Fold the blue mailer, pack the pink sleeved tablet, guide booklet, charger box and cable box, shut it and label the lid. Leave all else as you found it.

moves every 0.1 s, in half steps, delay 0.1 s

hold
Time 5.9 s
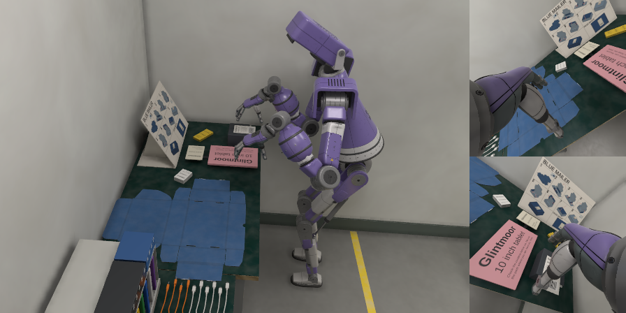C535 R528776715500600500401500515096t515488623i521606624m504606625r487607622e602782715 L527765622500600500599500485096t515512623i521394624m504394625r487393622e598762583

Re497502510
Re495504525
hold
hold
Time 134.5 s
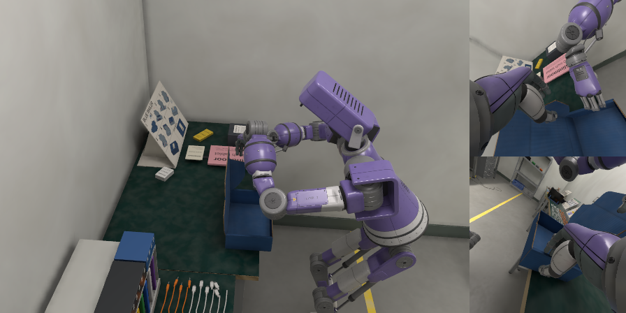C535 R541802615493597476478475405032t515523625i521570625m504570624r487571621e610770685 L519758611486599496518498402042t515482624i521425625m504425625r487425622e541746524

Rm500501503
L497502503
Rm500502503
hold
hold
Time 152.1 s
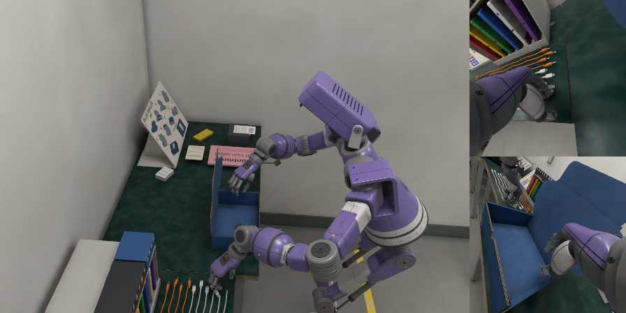C535 R516796599480597484428475436032t515523625i521570625m504571626r487571621e594782670 L502817501515599506591484537036t515479624i521428625m504428625r488428622e573743461

L518500498500516500500
L516498497500524500500
L517500494500528500500e520486485
L517500494500528500500
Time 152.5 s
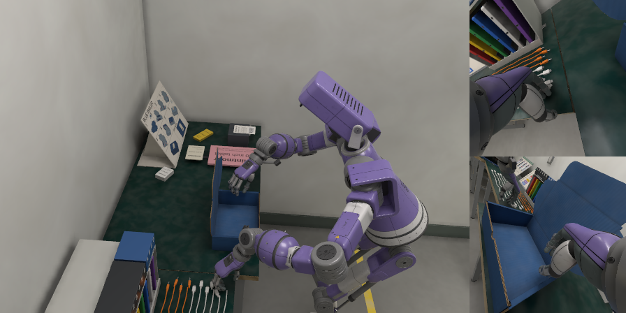C535 R516796599480597484428475436032t515523625i521570625m504571626r487571621e594782670 L506817500516599503596484524036t515479624i521428625m504428625r488428622e577742458

L517500494500528500500
L517500494499528498500
L515500495499526498500
L513500496500522500500
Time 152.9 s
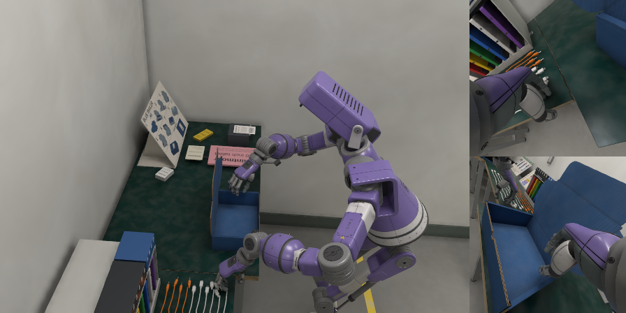C535 R516796599480597484428475436032t515523625i521570625m504571626r487571621e594782670 L510817499517599499599483504036t515479624i521428625m504428625r488428622e581740455

L508500497502514499500
L504500499
L500494500500500500500
L500488500
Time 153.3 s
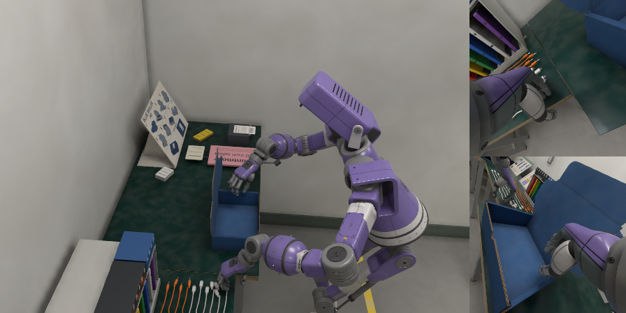C535 R516796599480597484428475436032t515523625i521570625m504571626r487571621e594782670 L511817498517599498598483495036t515479624i521428625m504428625r488428622e583739454

L500480500
L501478502
L501486502
L500494500
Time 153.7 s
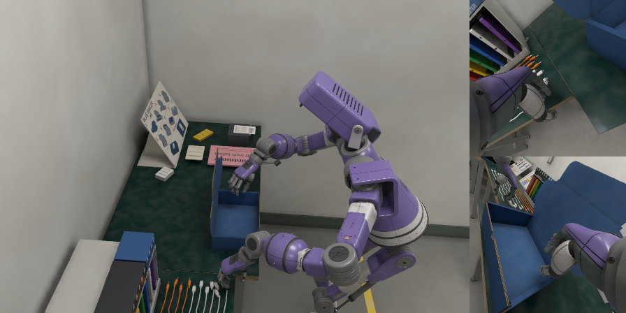C535 R516796599480597484428475436032t515523625i521570625m504571626r487571621e594782670 L511813498517599498598483496036t515479624i521428625m504428625r488428622e584738454

hold
hold
L490502501500490500500
L480504503500478500500
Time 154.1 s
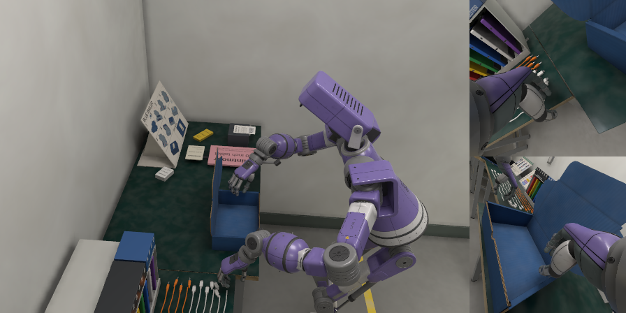C535 R516796599480597484428475436032t515523625i521570625m504571626r487571621e594782670 L511813498517599498598483496036t515479624i521428625m504428625r488428622e584738453

L472506505500466500500
L466506505500458500500
L462506506501454502500
L464508506501456502500e459508529
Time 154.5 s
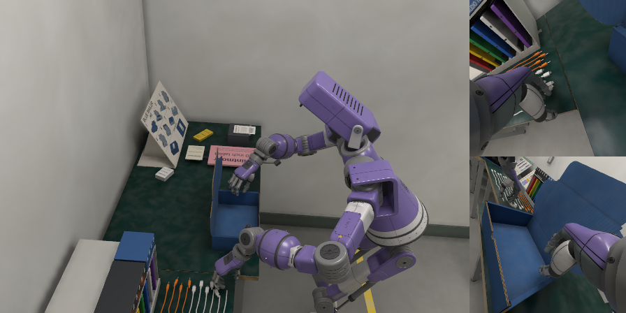C535 R516796599480597484428475436032t515523625i521570625m504571626r487571621e594782670 L506814499517599502597483518036t515479624i521428625m504428625r488428622e578740457

L476510504498470501500
R500500500 L488512502498486501500
L498516501
L500514500
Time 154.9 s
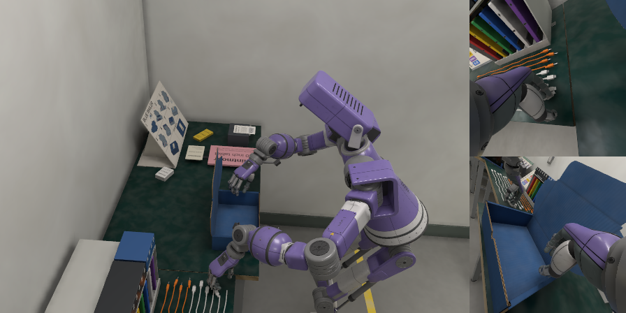C535 R516796599480597484428475436032t515523625i521570625m504571626r487571621e594781670 L500816500515599506590484539036t515479624i521428625m504428625r488428622e572742461

L500508500500500500500
L503508501i501499500
L509508501499504498500
L515506501499506498500
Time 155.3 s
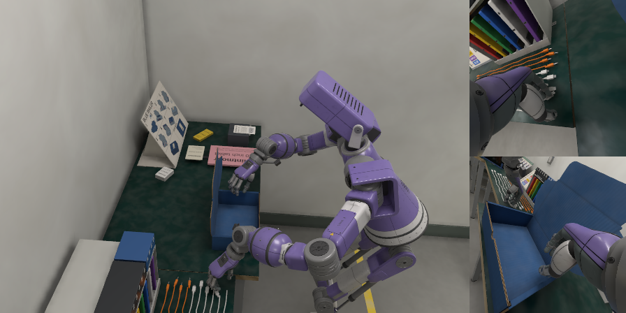C535 R516796599480597484428475436032t515523625i521570625m504571626r487571621e594781670 L500817500515599506590484540035t515479624i521429625m504428625r488428622e572742462

L522508501501508497500
L523508499501510497500i500500501
L522508497499516498500
L520502495499524498500
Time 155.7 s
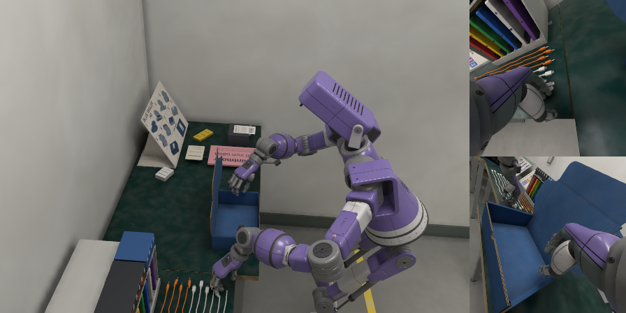C535 R516796599480597484428475436032t515523625i521570625m504571626r487571621e594781670 L504818500515599505593484534036t515479624i521427626m504428625r488428622e574742460

L518500496499528498500
L518498496500530500500
L517500494500530500500
L517500494502528499500
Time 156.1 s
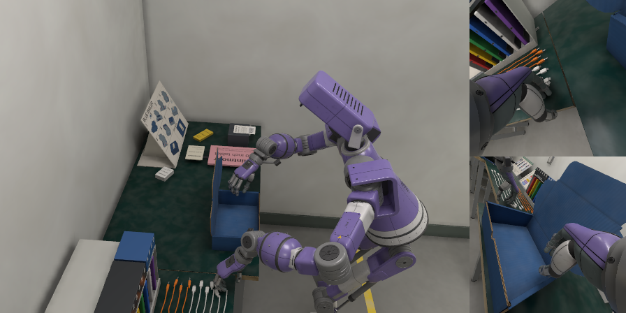C535 R516796599480597484428475436032t515523625i521570625m504571626r487571621e594781670 L508818499516599501598484514036t515479624i521427626m504428625r488428622e579741457

L517500494502526499500
L515500495500522500500
L508500497500514500500
L502498499
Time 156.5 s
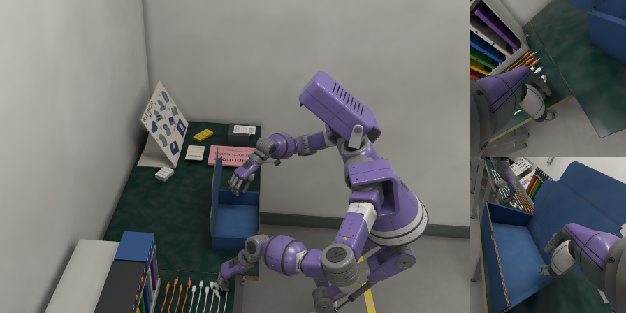C535 R516796599480597484428475436032t515523625i521570625m504571626r487571621e594781670 L511818498516599498599484497036t515479624i521427626m504428625r488428622e583740454

L500494500
L500488500
L500482500
L497480499500498500500
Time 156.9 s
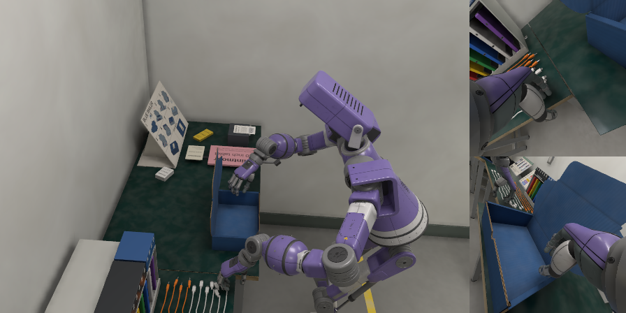C535 R516796599480597484428475436032t515523625i521570625m504571626r487571621e594781670 L511816498517599498599483496036t515479624i521427626m504428625r488428622e584739454

L490484495500488500500
L479490488500476500500
L464492481500460500500e473496513
L456492475500452500500
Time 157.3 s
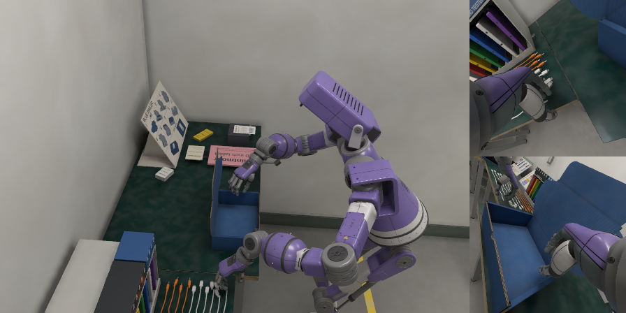C535 R516796599480597484428475436032t515523625i521570625m504571626r487571621e594781670 L508813496517599500598483507036t515479624i521427626m504428625r488428622e583739454

L461492477500456500500
L473496484500466500500
L484496491498482501500
L495498497498494501500
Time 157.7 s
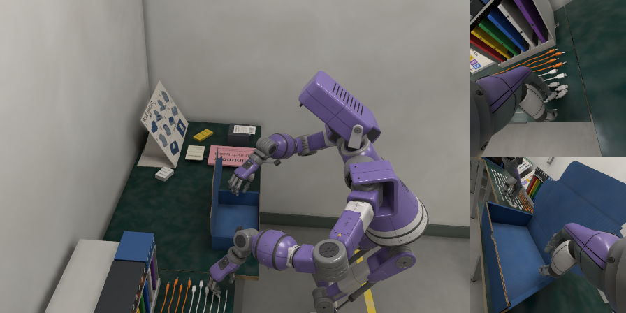C535 R516796599480597484428475436032t515523625i521570625m504571626r487571621e594781670 L501812492516599506592483535036t515479624i521427626m504428625r488428622e577739457

hold
hold
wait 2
L499504511
L499510522500498500500
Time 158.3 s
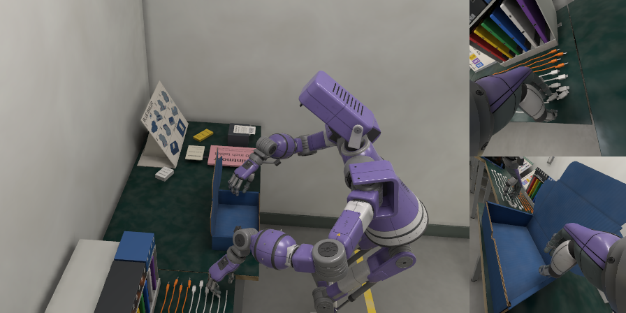C535 R516796599480597484428475436032t515523625i521570625m504571626r487571621e594781670 L501811492516599505592484536036t515479624i521427626m504428625r488428622e577739458

L498516537500496500500
L498520543500494500500
L499520530
L499518511
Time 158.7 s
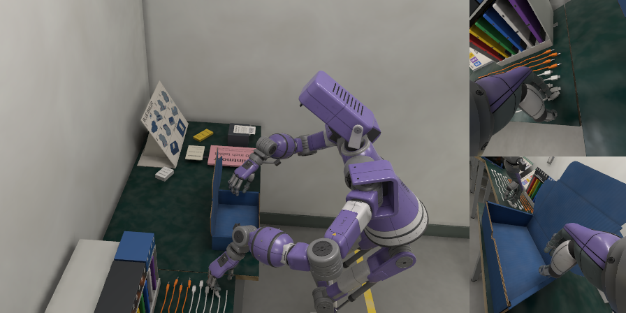C535 R516796599480597484428475436032t515523625i521570625m504571626r487571621e594781670 L500814499516599506591484539036t515479624i521427626m504428625r488428622e573741461

L500518500
L500516500
Li500499500
L504514501
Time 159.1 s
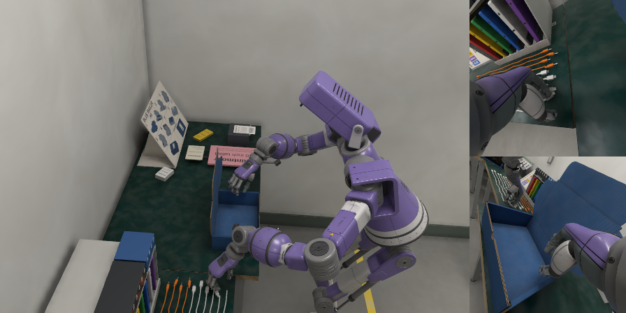C535 R517796599480597484428475436032t515523625i521570625m504571626r487571621e594781670 L500817500514599506591485539035t515479624i521430625m504428625r488428622e572743462

hold
Li500497500
Li500496501
hold
L504510501m499500501
L504502501i500496501
L502490499499500498500i500495501
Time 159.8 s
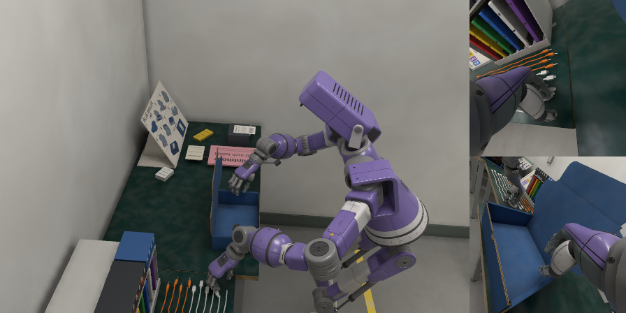C535 R517796599480597484428475436032t515523625i521570625m504571626r487571621e594781670 L500817500514599506591485539035t515479624i521430625m504428625r488428622e572743462

L492482496496504508500i500496501
L482478489493510522500i500499500
L471486482488516534500i500502500m501500500e520496485
L466496480486518541500i500503500e521502487
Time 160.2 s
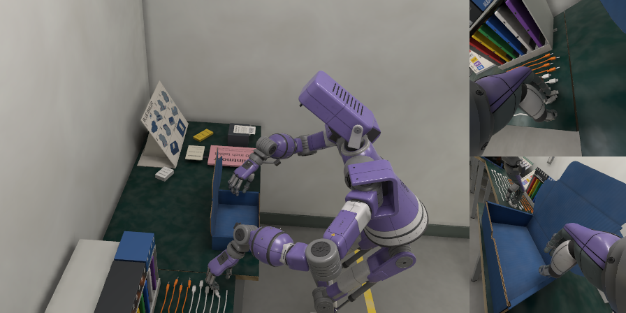C535 R516796599480597484428475436032t515523625i521570625m504571626r487571621e594781670 L498814499507600502593492537037t515479624i521425626m503428626r488428622e573742460

L462500481486520545500
L466502480487520542500
L478510486493514528500
L492516494
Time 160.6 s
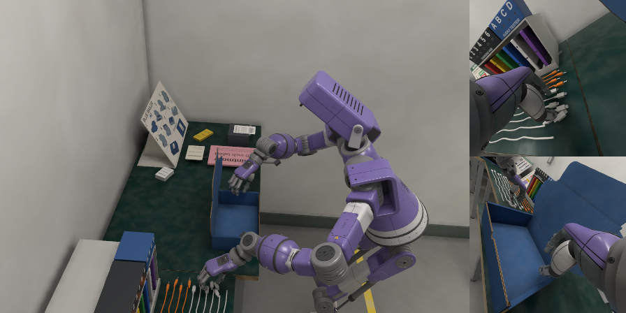C535 R516796599480597484428475436032t515523625i521570625m504571626r487571621e594781670 L489813495478597494595523523036t515479624i521428626m504428626r488428622e577744458

L498518501
L500516500
L500510500
hold
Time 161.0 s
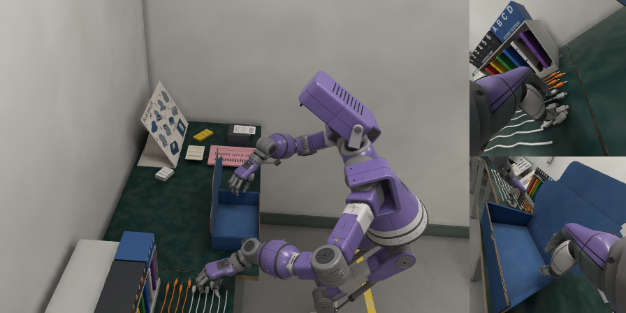C535 R516796599480597484428475436032t515523625i521570625m504571626r487571621e594781670 L488816494473596493594528520035t515478624i521428626m504428626r488428622e578746458

L506502500
L511502501
L515502501t500503501
L517502501
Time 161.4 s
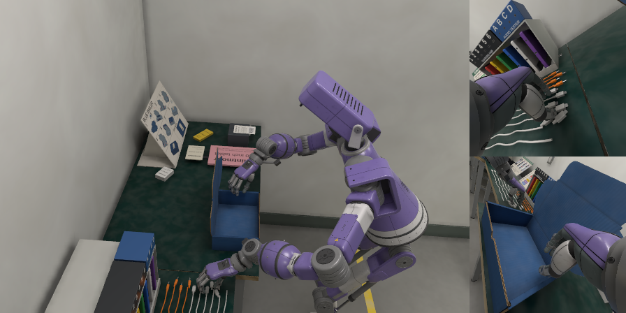C535 R516796599480597484428475436032t515523625i521570625m504571626r487571621e594781670 L489817494473596493594528520033t515476624i521428626m504428626r488428622e578746458

L517502501t500504501
L516502499t499505501
L515502501t499506500
L513498500t500501500
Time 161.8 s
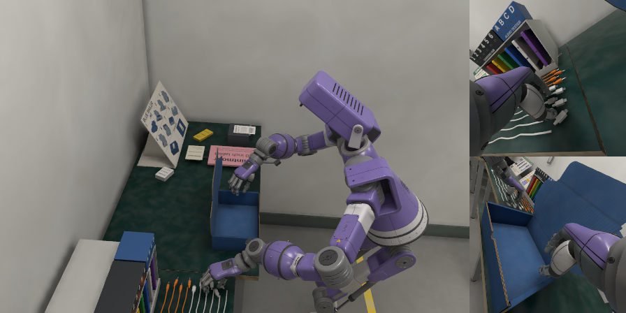C535 R516796599480597484428475436032t515523625i521570625m504571626r487571621e594781670 L492817494473596493594528520034t515477625i521428626m504428626r488428622e580746457

hold
L502498499t500498500
L496494501
L494486502
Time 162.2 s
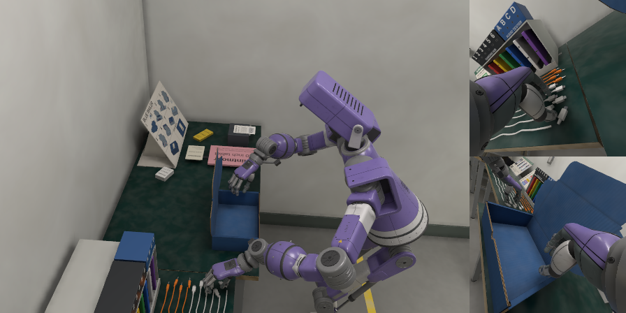C535 R516796599480597484428475436032t515523625i521570625m504571626r487571621e594781670 L494817494473596493594528520037t515480625i521428626m504428626r488428622e582746456

L496488501
hold
hold
L491498503
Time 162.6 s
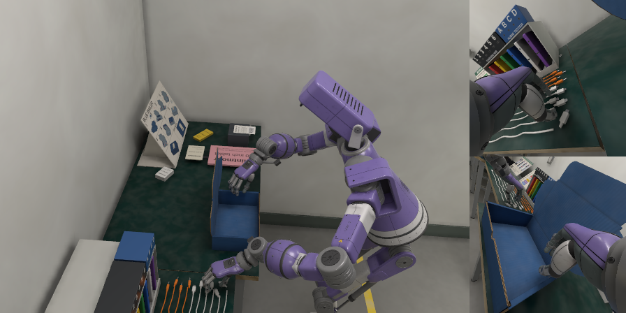C535 R516796599480597484428475436032t515523625i521570625m504571626r487571621e594781670 L493815494473596493594528520036t515479625i521428626m504428626r488428622e581745456

L479494507
L462494513e470500517
L454498513e462500524
L453502512
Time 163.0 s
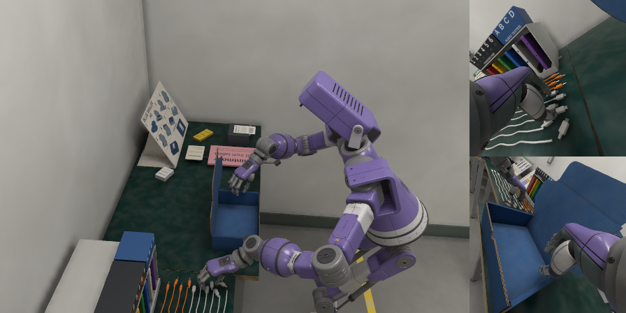C535 R516796599480597484428475436032t515523625i521570625m504571626r487571621e594781670 L489814496473596493594528520036t515479625i521428626m504428626r488428622e578745458

L465508508
L480516505
L494520502
L506514500
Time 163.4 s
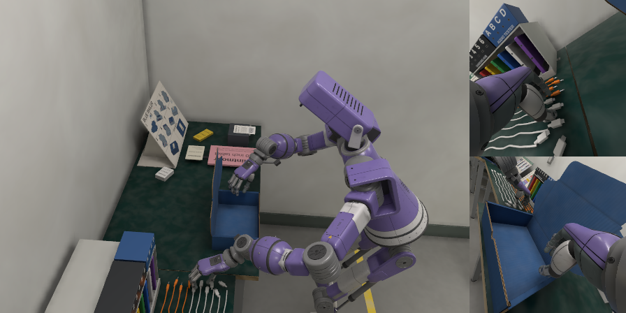C535 R516796599480597484428475436032t515523625i521570625m504571626r487571621e594781670 L482816498473596493594528520036t515479625i521428626m504428626r488428622e572747462

L512506498
L512502498
L512500498
L509500501
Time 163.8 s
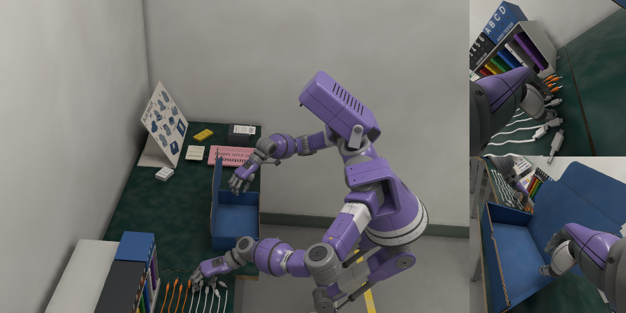C535 R516796599480597484428475436032t515523625i521570625m504571626r487571621e594781670 L484818497472596493594528520035t515478625i521428626m504428626r488428622e573747462

hold
L498492501
L496482499
L499476498
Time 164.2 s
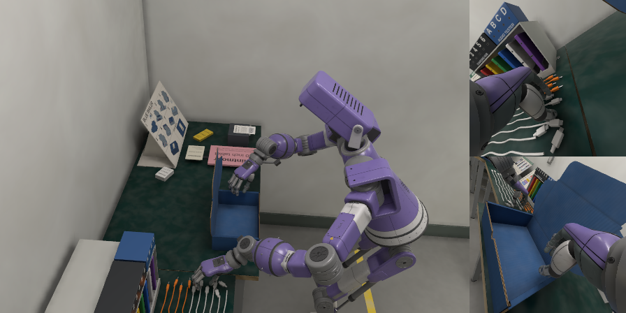C535 R516796599480597484428475436032t515523625i521570625m504571626r487571621e594781670 L484816497473596493594528520035t515478625i521428626m504428626r488428622e574747461

L509474497499500496500
L527478491504500480500
L542482488508500461500
L552488486511500452500
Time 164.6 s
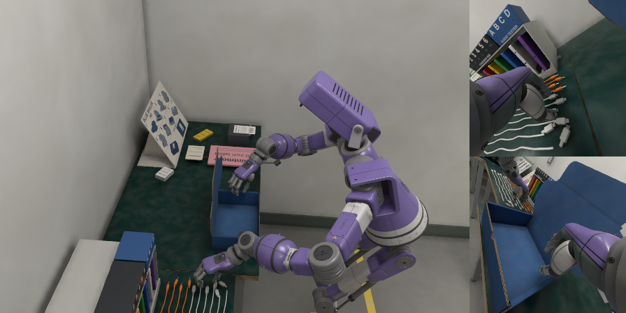C535 R516796599480597484428475436032t515523625i521570625m504571626r487571621e594781670 L488812496482598495596519521036t515479625i521428626m504428626r488428622e576744459

L556490490511502450500
L544494492509502459500
L528496495506502473500
L514498497503502484500e494490502
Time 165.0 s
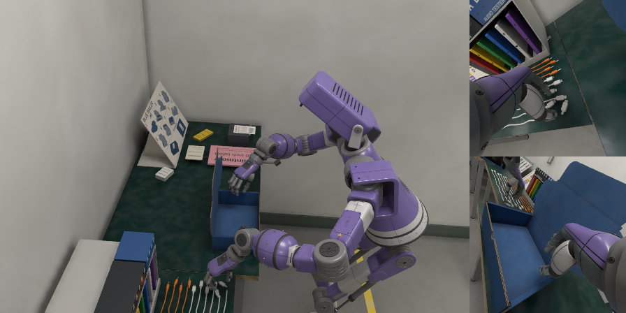C535 R516796599480597484428475436032t515523625i521570625m504571626r487571621e594781670 L499810494512599502597488520036t515479625i521428626m504428626r488428622e577738457

Le494490502
hold
hold
L501504504497478505500t500496500i500505500m500503500r500503500
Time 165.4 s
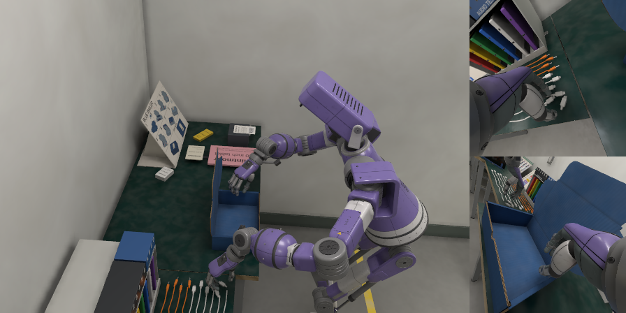C535 R516796599480597484428475436032t515523625i521570625m504571626r487571621e594782670 L500810494517599502597483519036t515479625i521428626m504428626r488428622e577737457

L501508508495458510500t500494500i500507500m500506500r500506500
L500510513493448511500t500494500i500507500
L500510513491442511500t500494500i500505500m500506500r500506500
L501512515492440513500t500495499i500504499m500502499
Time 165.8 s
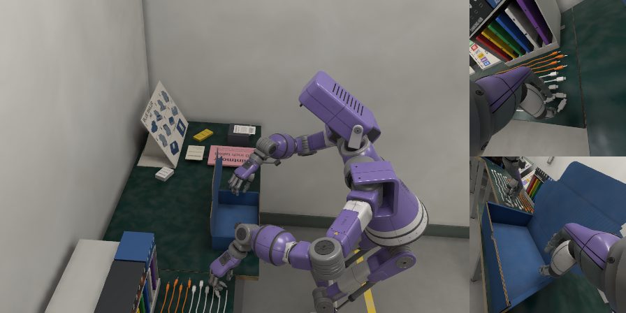C535 R516796599480597484428475436032t515523625i521570625m504571626r487571621e594782670 L500811496511599503590489543025t515473625i521434626m504433626r488433622e574739459

L501512515492442513500t501486496i500509497m500504498
L500512513493450511500t500498499i500502499m500501499e463516534
L501514510494462508500t501493498i500504499m500503500e470512529
L500518506497478505500t501489496i500506498m500504499
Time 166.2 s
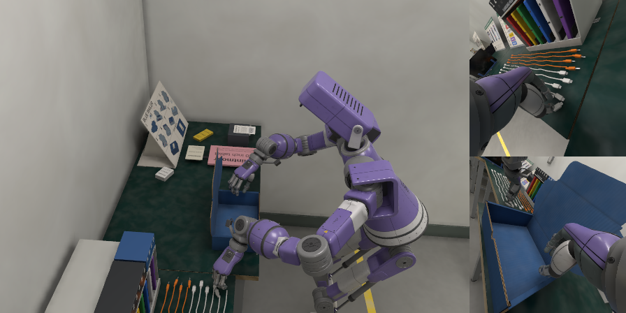C535 R516796599480597484428475436032t515523625i521570625m504571626r487571621e594782670 L500814499500600500563500577010t515464623i521441624m504437624r488436622e567743465

L501522502m500504499
L499520498t499509503i500494502m500498501
L500518500
hold
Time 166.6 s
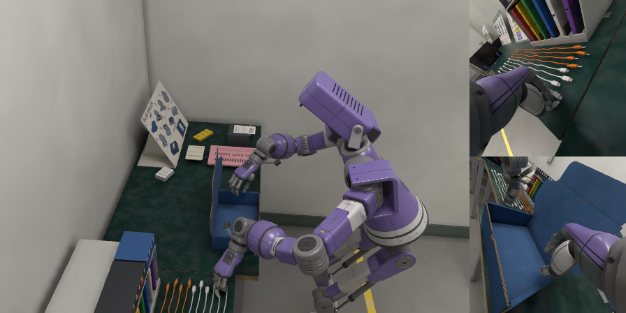C535 R516796599480597484428475436032t515523625i521570625m504571626r487571621e594782670 L500818499499600499558501581001t516458621i521444623m504440624r488436622e565745468

hold
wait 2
Lt500494500i500505500m500505500r500506500
hold
Lt500494500i500506500m500505500r500506500
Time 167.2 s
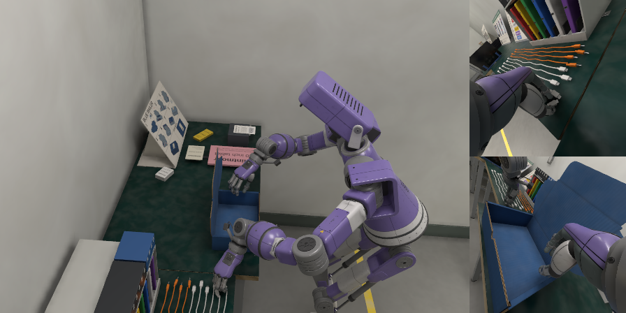C535 R516796599480597484428475436032t515523625i521570625m504571626r487571621e594782670 L500819499499600499558501581015t515468625i521438626m504438625r488438622e565746468

Lt500499500i500506500m500505500r500506500
Lt500496498i500503499m500501499
L500502500t501491497i500504498m500501499
Li500502498
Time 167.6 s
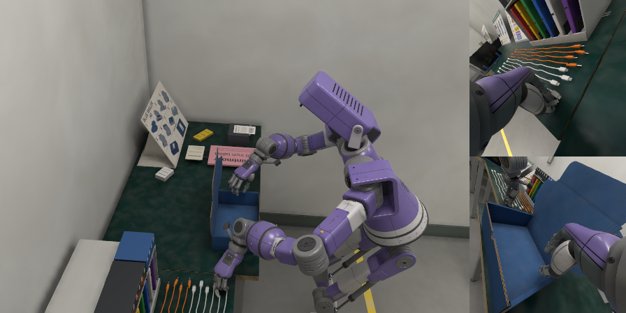C535 R516796599480597484428475436032t515523625i521570625m504571626r487571621e594782670 L500819499499600499558501581008t515466625i521443626m504442626r488446622e565746468

Lt501491498i500504499m500502500r500502500
Lt501492498m500502499
Li499505499m500503499
Li499505498
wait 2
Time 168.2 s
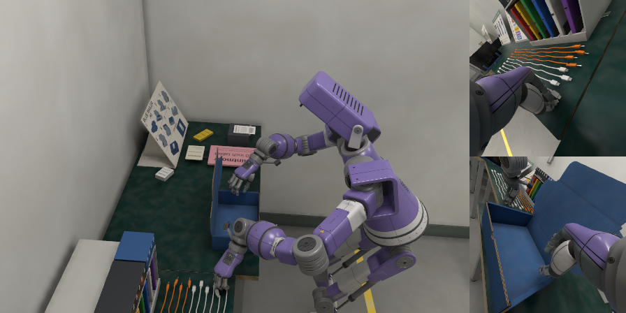C535 R516796599480597484428475436032t515523625i521570625m504571626r487571621e594782670 L500818499499600499558501581001t515460624i521445625m504443625r488448622e565746468

hold
L504504499499508498500
L506504500499522498500
L510504499499532498500
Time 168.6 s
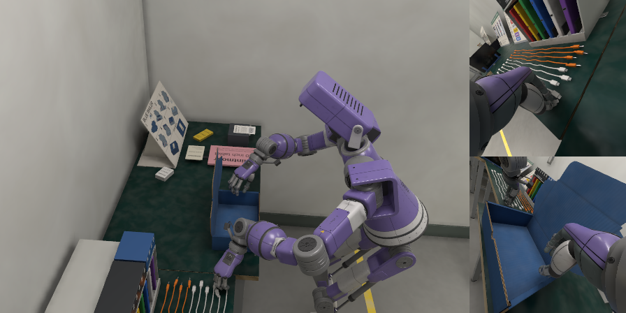C535 R516796599480597484428475436032t515523625i521570625m504571626r487571621e594782670 L500818499499600499561501579000t516459623i520446624m504444625r488448622e565746468

L512504498500538500500
L514506497500540500500
L512506498499540498500e531486473
L511504496499542498500e528482476
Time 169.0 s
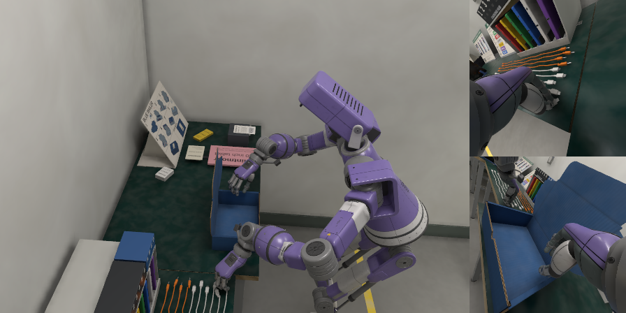C535 R516796599480597484428475436032t515523625i521570625m504571626r487571621e594782670 L502818499499600499580502560000t516458623i521446625m504444625r488448622e571744463

L511504496499540498500
L509506497501540497500
L508506497501540497500
L509506497499542498500
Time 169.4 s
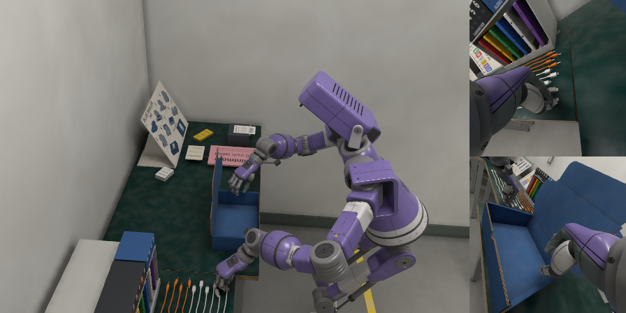C535 R516796599480597484428475436032t515523625i521570625m504571626r487571621e594782670 L503818498499600499594501534000t516458623i520445625m504444625r488448622e576741458

L509506497500542500500
L509506497500540500500
L508506497499538498500
L508504497499530498500
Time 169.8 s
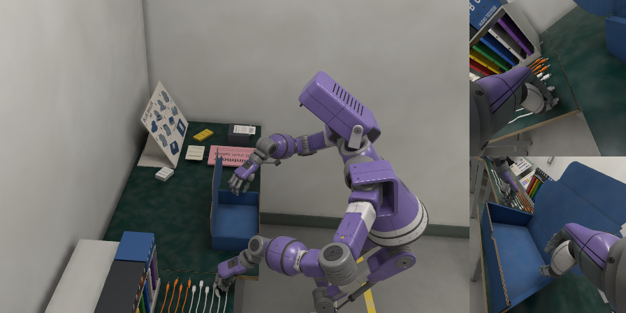C535 R516796599480597484428475436032t515523625i521570625m504571626r487571621e594782670 L505818498499600499600502506000t516458623i520445625m504444625r488448622e582740455

L506504498499516498500
hold
hold
L502498499
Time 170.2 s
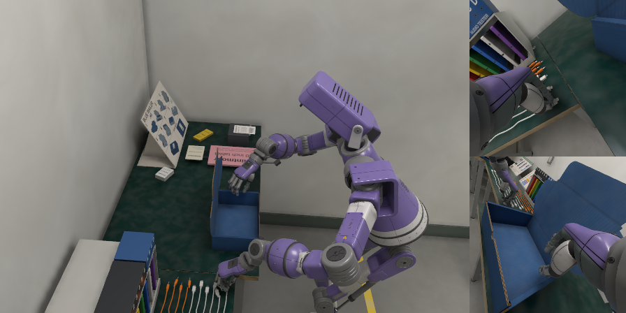C535 R516796599480597484428475436032t515523625i521570625m504571626r487571621e594782670 L505818498499600498600501496000t516458623i520445625m504444625r488448622e583739454

L502490499t500503500i500498500m500497500r499495500
L502480499t499513502i501489501m500489501r500488500
L500476500501498497500t499520502i501483501m500485501r500484500
L496480495501492491500m500488500r501489499
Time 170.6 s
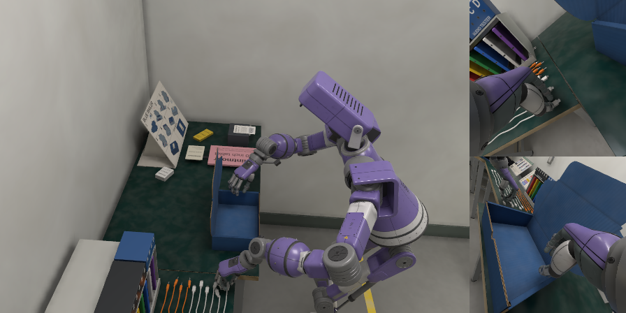C535 R516796599480597484428475436032t515523625i521570625m504571626r487571621e594782670 L506816497499600498600500496005t515461623i521442625m504440625r487443622e584738453

L494488487501486483500t500510500i500492500r500490500
L489492485501480477500r500494500
L483494482501478477500e464488518
L475500481501476485500
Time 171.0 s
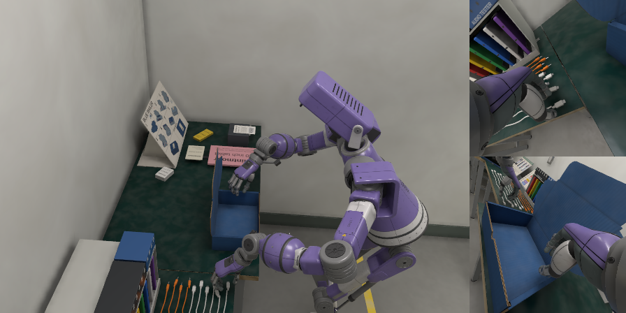C535 R516796599480597484428475436032t515523625i521570625m504571626r487571621e594782670 L504813495513599500599487507035t515478624i521428625m504428625r488428622e581737455

L470506479501476496500
L475514481500482500500
L481516487498488501500
L490518495
